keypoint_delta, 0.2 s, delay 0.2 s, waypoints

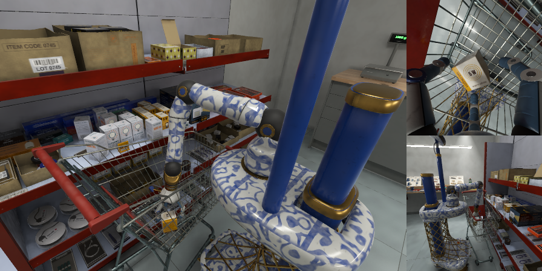R -128 826 679, -10 99 -12, 65 16 75, 101, tips 0 -59 146, 51 29 146, -51 30 147. Base. Camera 1413, 2 50 86, 100 -5 0

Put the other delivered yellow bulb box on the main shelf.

R501528496515504520481496480t500512500i486492500m513493500 B500500500
